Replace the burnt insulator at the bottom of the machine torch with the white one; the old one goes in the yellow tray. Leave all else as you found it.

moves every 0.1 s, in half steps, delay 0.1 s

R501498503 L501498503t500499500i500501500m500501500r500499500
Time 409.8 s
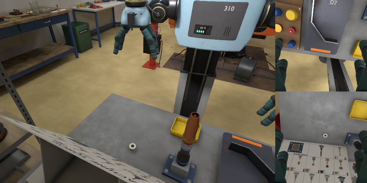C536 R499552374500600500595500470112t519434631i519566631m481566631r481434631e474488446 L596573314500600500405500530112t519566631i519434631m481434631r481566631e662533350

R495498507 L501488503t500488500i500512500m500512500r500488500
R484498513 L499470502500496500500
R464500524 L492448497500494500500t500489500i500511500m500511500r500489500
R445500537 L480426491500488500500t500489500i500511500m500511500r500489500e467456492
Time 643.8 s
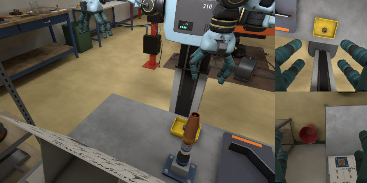C536 R454552427500600500588500452112t519434631i519566631m481566631r481434631e460510502 L554563353500600500405500531058t519537631i519463631m481464631r481536631e629525351

done
